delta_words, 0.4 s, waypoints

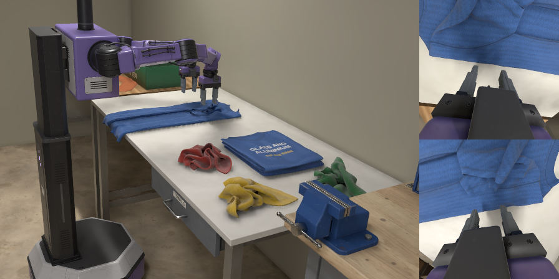R 27 656 2126, 0 100 -1, 88 0 47, 50. L -75 656 2314, 0 100 1, -88 0 -48, 49. Base. Camera 1546, 2 37 93, 100 -5 0

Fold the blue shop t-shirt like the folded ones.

R right 0 tipaway 0 L right 0 tipaway 0 B605500501
